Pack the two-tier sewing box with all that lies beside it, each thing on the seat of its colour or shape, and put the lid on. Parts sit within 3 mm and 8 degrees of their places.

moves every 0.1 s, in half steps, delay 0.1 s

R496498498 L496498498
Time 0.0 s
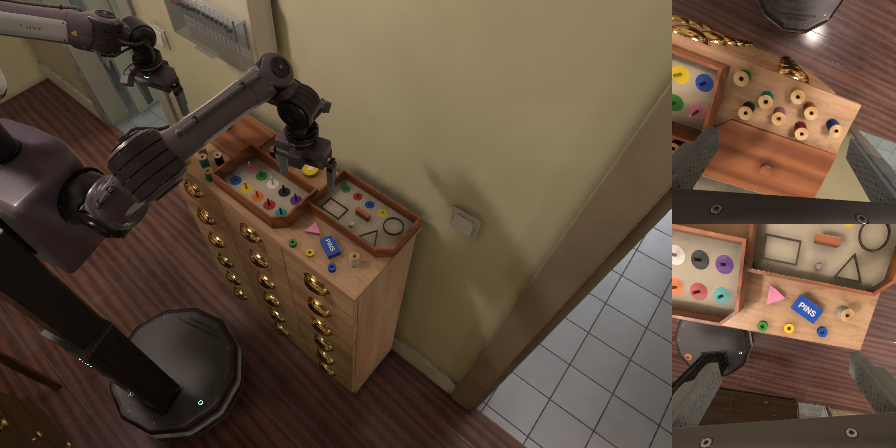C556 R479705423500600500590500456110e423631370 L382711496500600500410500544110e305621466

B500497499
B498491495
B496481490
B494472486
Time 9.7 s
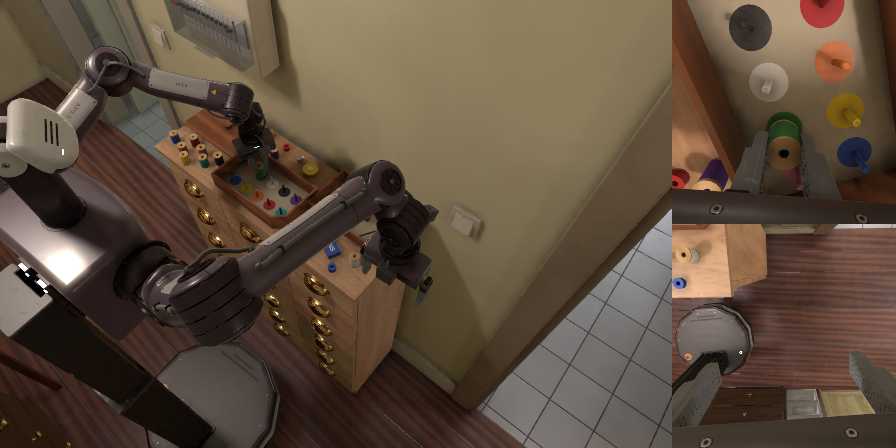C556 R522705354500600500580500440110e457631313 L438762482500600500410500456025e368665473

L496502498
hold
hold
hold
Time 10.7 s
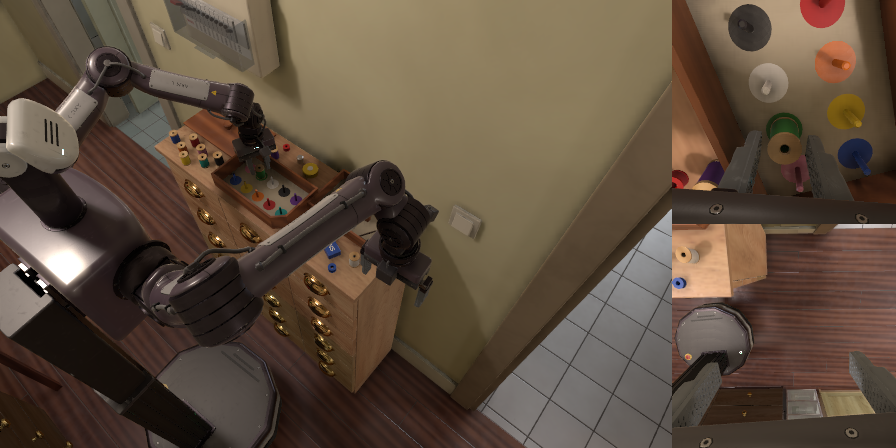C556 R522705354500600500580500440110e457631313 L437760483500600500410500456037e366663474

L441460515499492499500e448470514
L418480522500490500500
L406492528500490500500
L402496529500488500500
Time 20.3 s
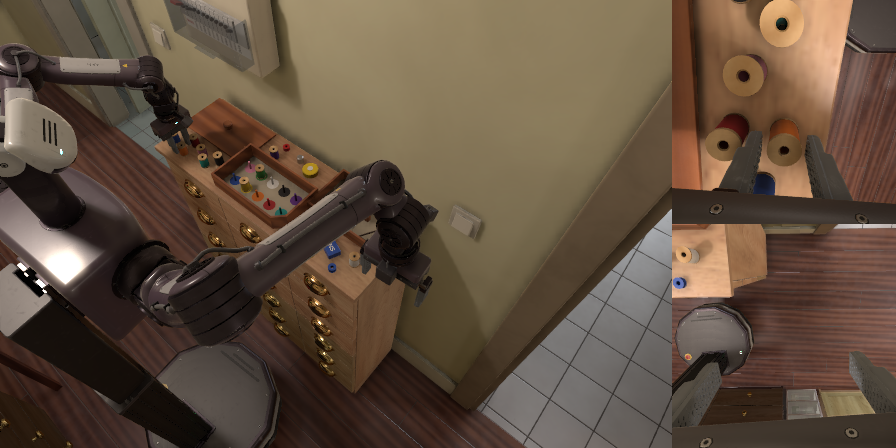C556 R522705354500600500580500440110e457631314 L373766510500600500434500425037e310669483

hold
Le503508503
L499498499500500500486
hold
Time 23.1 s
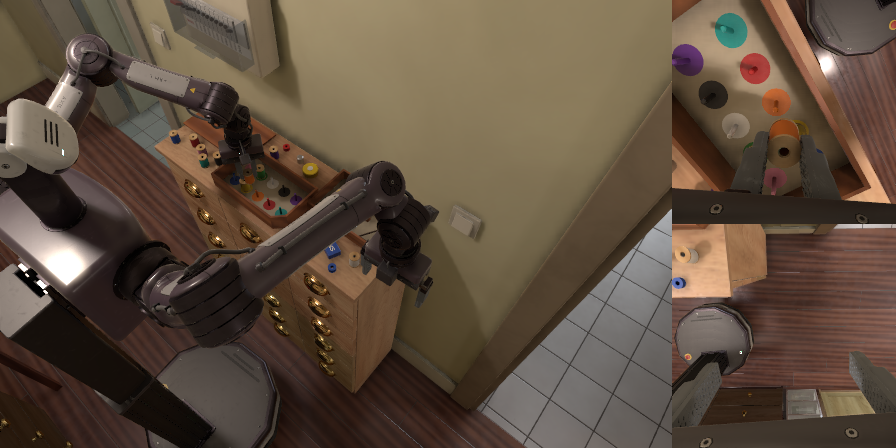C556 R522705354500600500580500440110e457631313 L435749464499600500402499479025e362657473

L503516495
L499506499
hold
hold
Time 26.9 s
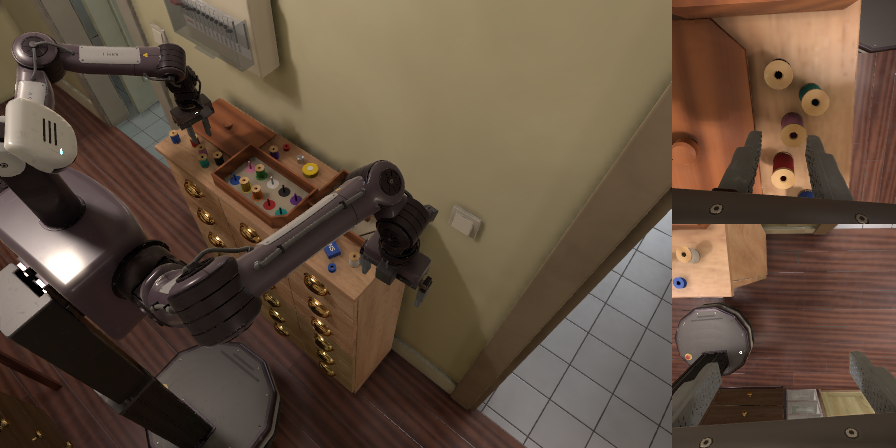C556 R522704354500600500580500440110e457631314 L391752509500600500425500434037e324662483

L454528541501486501500
L473530524501492501500
L490524509501496499500
L497512500
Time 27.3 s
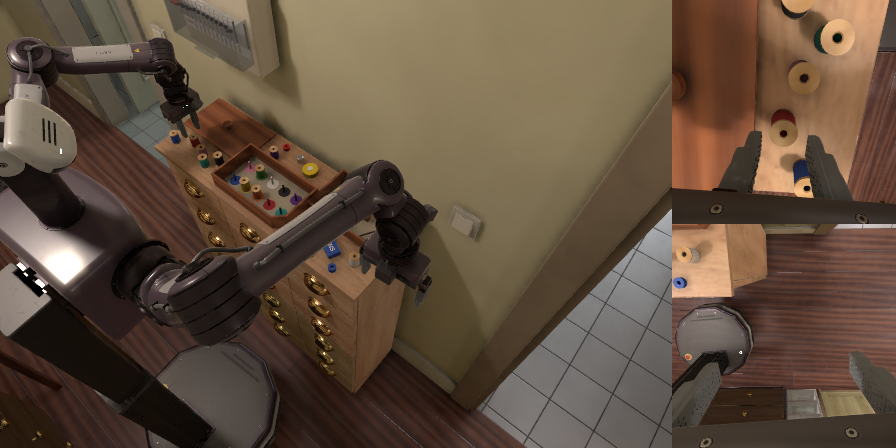C556 R522704354500600500580500439110e457631314 L381758520500600500433500425037e319666484

L497502497500500500500
hold
hold
hold
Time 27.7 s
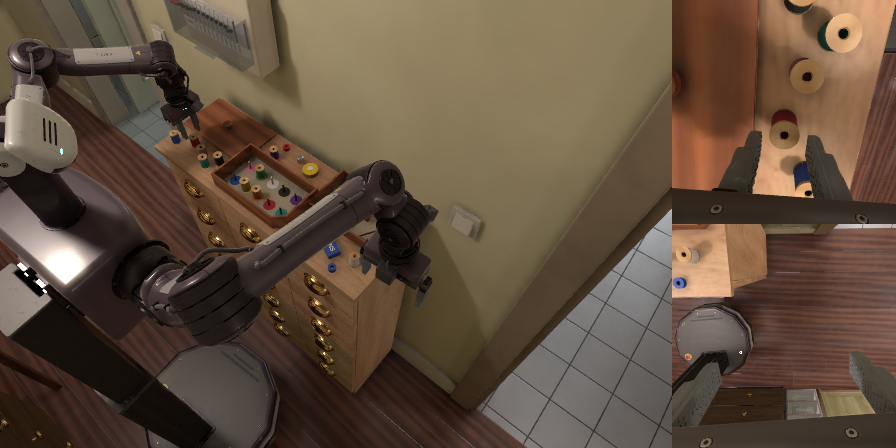C556 R522704354500600500580500440110e457631313 L381759519500600500434500425037e319666484

hold
L499516499
L500532497
L497534497
L499526499e513504502
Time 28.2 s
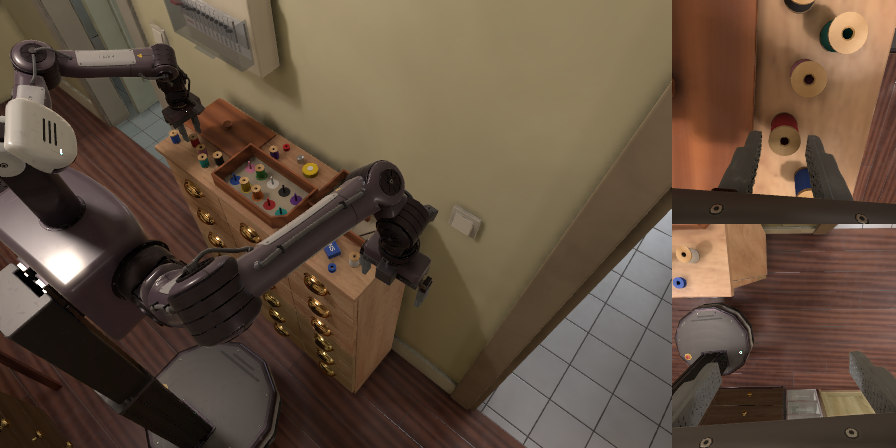C556 R522704354500600500580500440110e457631314 L381763519500600500434500425037e320668485

L497516500e510504502
Le507504502
hold
L497498497500500500486
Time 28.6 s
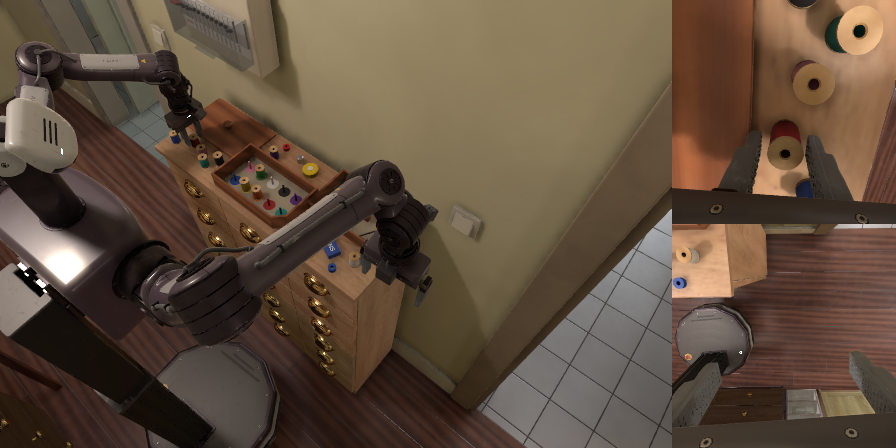C556 R522704354500600500580500439110e457631314 L381766519500600500434500425037e321669485

hold
hold
hold
hold
hold
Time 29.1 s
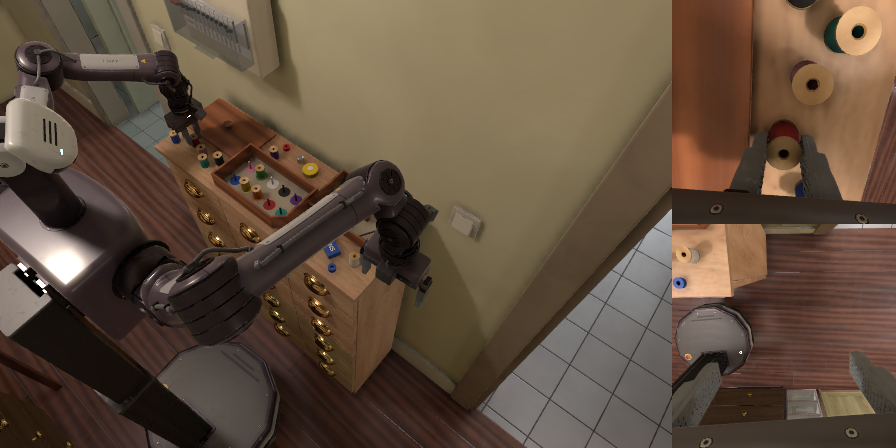C556 R522705354500600500580500440110e457631314 L381766519500600500434500425026e321669485

L499496499
L496482498
L497466497
L505448490501502499500
L515436481500506500500
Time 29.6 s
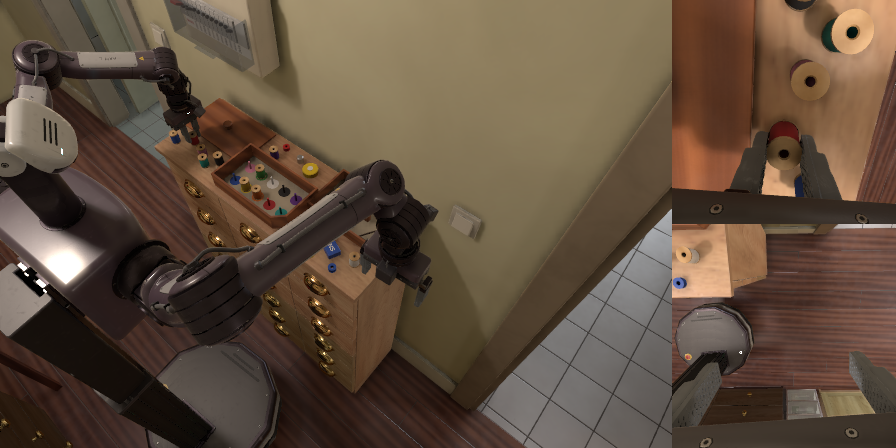C556 R522704354500600500580500440110e457631314 L382761519500600500434500425026e320666484

L533448462500510500500
L556468442500516500500
L566480433500520500500
L572484427500522500500
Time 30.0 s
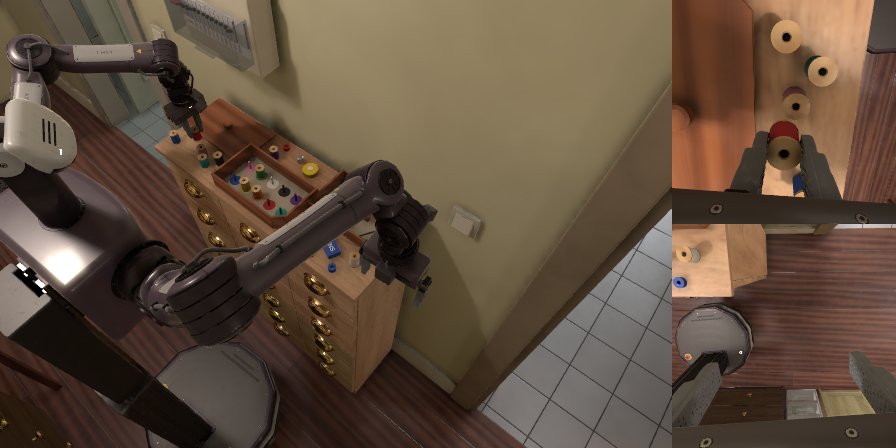C556 R522704354500600500580500440110e457631314 L391751509500600500426500432026e325662483

L572486425500522500500e561482493
L569486424500520500500e564482491
L568486426499520499500e566488489
L569490424499522499500
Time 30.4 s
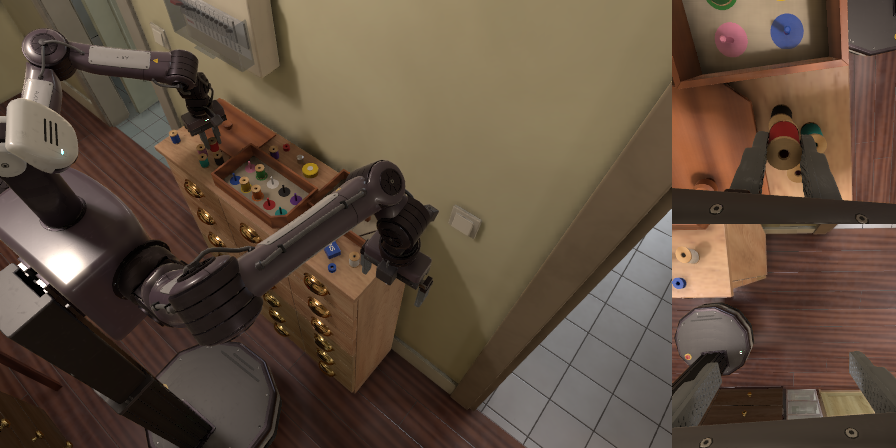C556 R522705354500600500580500440110e457631314 L408748493500600500416500445026e338658481

L571492426500522500500
L571494426500522500500
L571494426499522499500
L569494427499522499500
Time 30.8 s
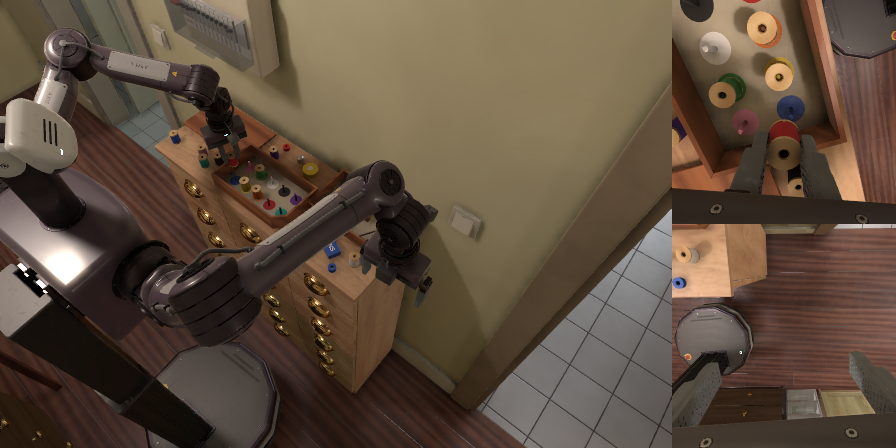C556 R522705354500600500580500440110e457631314 L422747478500600500409500458026e350657478

L569492427500520500500
L566494427500520500500e576488450
L559506437499518499500e565486450
L545518451500514497500
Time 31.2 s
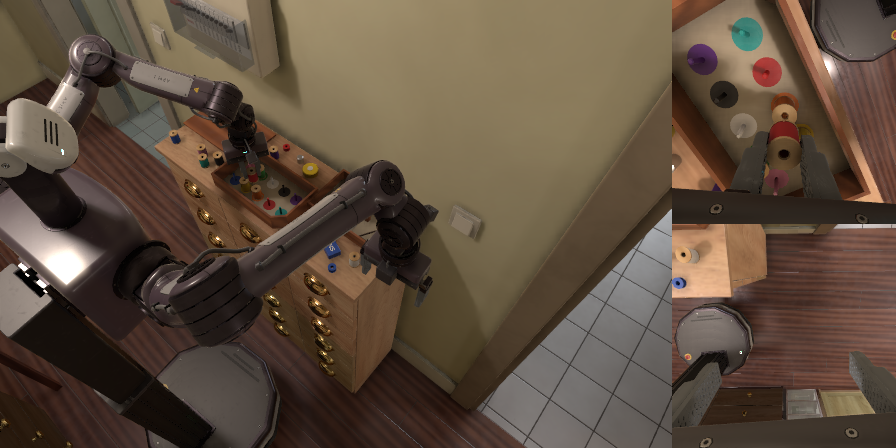C556 R522705354500600500580500440110e457631313 L438746462499600500404499474026e366655470

L524522470501510499500
L509522486
L500512497
L497502500499500499500
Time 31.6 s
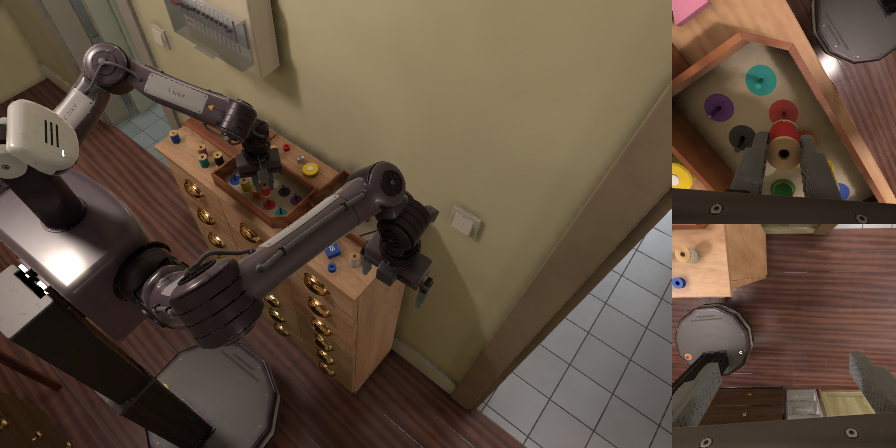C556 R522705354500600500580500439110e457631314 L446751454500600500402500481026e375657464

hold
hold
hold
hold
